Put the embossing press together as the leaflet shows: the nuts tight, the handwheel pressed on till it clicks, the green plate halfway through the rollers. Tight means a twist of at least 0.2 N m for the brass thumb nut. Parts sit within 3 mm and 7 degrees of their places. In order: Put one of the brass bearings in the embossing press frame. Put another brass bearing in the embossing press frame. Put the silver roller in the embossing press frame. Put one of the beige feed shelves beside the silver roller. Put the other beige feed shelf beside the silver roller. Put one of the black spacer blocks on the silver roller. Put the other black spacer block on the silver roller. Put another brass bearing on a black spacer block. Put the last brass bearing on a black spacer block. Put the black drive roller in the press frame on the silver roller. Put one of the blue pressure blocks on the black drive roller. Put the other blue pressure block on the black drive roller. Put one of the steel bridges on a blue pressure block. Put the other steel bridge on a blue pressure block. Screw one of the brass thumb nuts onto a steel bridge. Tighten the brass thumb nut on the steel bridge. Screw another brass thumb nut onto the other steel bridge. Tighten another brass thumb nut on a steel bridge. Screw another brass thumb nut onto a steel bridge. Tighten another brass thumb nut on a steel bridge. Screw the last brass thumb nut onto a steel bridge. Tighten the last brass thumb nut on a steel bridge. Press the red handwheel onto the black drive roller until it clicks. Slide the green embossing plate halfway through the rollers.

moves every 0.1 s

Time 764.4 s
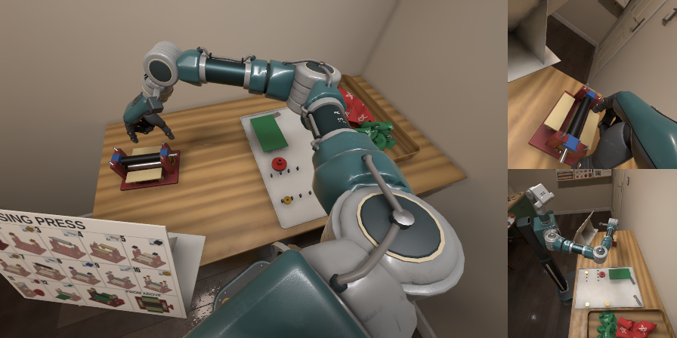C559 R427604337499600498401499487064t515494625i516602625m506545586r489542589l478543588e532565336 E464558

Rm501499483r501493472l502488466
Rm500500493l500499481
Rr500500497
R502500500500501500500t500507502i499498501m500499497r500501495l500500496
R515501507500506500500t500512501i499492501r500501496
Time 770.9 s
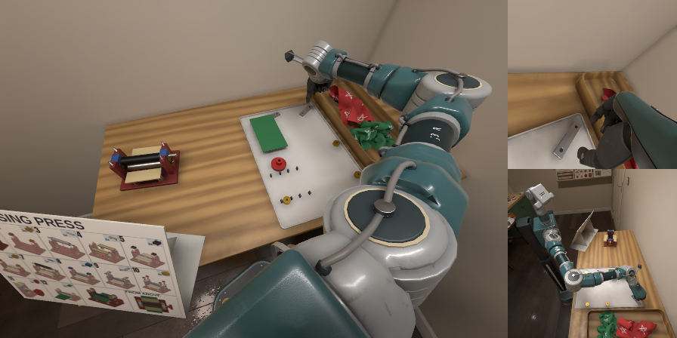C559 R560622408502600500556499583026t515518624i515575625m506544574r490540566l479539560e587559315 E464558

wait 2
R499499499
hold
Rt500497501i499505501
Rt500488502i499512502
Rt500478500i500522500
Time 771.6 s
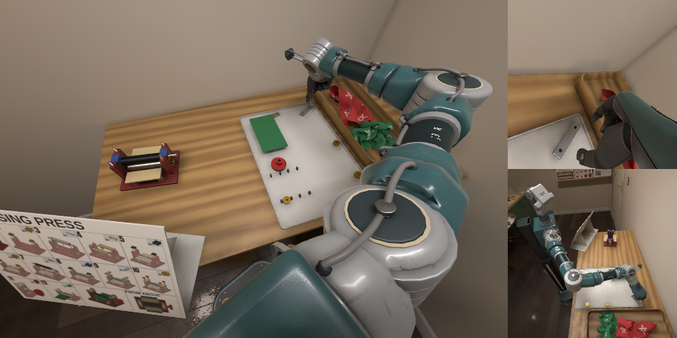C559 R560622408502600500556499583033t515514626i515581627m506544574r490540566l479539560e587559315 E464558

Rt500476498i500522498
Rt500481497i501514498
Ri500509498
hold
hold
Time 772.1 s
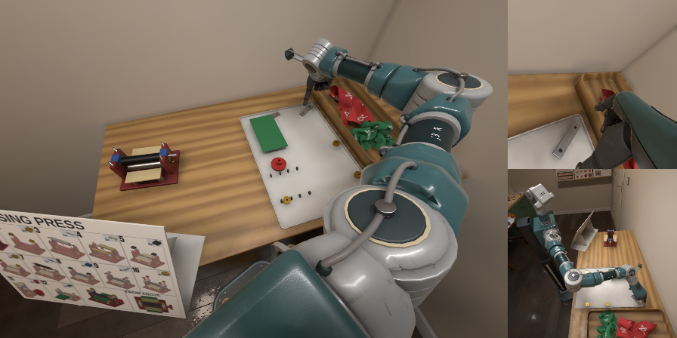C559 R560622408502600500556499583071t515488623i515604624m506544574r490540566l479539560e587559315 E464558

R500497499500493500500t500502501i500497501
R500496499500484500500t500508501i500492501
R501501499500474500500t500511501i500488501
R500509499500466500500t500513501i500490500
R500513500500462500500i500495498
